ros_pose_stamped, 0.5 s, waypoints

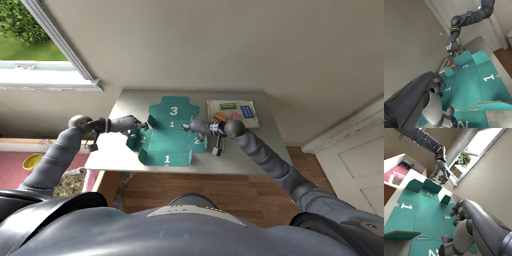R 431 35 953, 14 33 -93, 34 87 36, 31, tips 15 15 107, 16 78 107, 6 43 74, -10 40 66, -21 39 60. L 419 275 953, 17 -31 -93, -43 83 -36, 31, tips 15 -15 107, 16 -79 107, 6 -44 75, -10 -40 66, -22 -39 60. Base. Head 5 56. Camera 121 6 1483, 55 5 -83, 8 -100 0
right_pose: {position: {x: 0.4314, y: 0.0353, z: 0.9529}, orientation: {x: 0.185, y: 0.965, z: 0.180, w: 0.036}}
right_gripper: {position: 0.0312}
right_thumb: {thumb_x: 0.0153, thumb_y: 0.0146, thumb_z: 0.1072}
right_index: {index_x: 0.0160, index_y: 0.0783, index_z: 0.1075}
right_middle: {middle_x: 0.0062, middle_y: 0.0434, middle_z: 0.0743}
right_ring: {ring_x: -0.0099, ring_y: 0.0403, ring_z: 0.0659}
right_little: {little_x: -0.0213, little_y: 0.0392, little_z: 0.0597}
left_pose: {position: {x: 0.4191, y: 0.2754, z: 0.9531}, orientation: {x: -0.233, y: 0.956, z: -0.175, w: 0.045}}
left_gripper: {position: 0.0312}
left_thumb: {thumb_x: 0.0152, thumb_y: -0.0149, thumb_z: 0.1071}
left_index: {index_x: 0.0158, index_y: -0.0785, index_z: 0.1074}
left_middle: {middle_x: 0.0062, middle_y: -0.0437, middle_z: 0.0747}
left_ring: {ring_x: -0.0102, ring_y: -0.0402, ring_z: 0.0656}
left_little: {little_x: -0.0216, little_y: -0.0391, little_z: 0.0599}
base: {forward: 0.0000, left: 0.0000, turn_left: 0.000}
head: {pan: 0.084, tilt: 0.984}

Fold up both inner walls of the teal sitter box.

right_pose: {position: {x: 0.4328, y: 0.0218, z: 0.9713}, orientation: {x: 0.129, y: 0.975, z: 0.180, w: 0.022}}
right_gripper: {position: 0.0301}
right_thumb: {thumb_x: 0.0163, thumb_y: 0.0157, thumb_z: 0.1072}
right_index: {index_x: 0.0155, index_y: 0.0783, index_z: 0.1072}
right_middle: {middle_x: 0.0062, middle_y: 0.0434, middle_z: 0.0744}
right_ring: {ring_x: -0.0099, ring_y: 0.0406, ring_z: 0.0666}
right_little: {little_x: -0.0209, little_y: 0.0392, little_z: 0.0603}
left_pose: {position: {x: 0.4186, y: 0.2886, z: 0.9717}, orientation: {x: -0.179, y: 0.967, z: -0.181, w: 0.034}}
left_gripper: {position: 0.0306}
left_thumb: {thumb_x: 0.0154, thumb_y: -0.0157, thumb_z: 0.1072}
left_index: {index_x: 0.0154, index_y: -0.0783, index_z: 0.1078}
left_middle: {middle_x: 0.0060, middle_y: -0.0437, middle_z: 0.0751}
left_ring: {ring_x: -0.0102, ring_y: -0.0402, ring_z: 0.0654}
left_little: {little_x: -0.0214, little_y: -0.0392, little_z: 0.0601}
head: {pan: 0.085, tilt: 0.983}
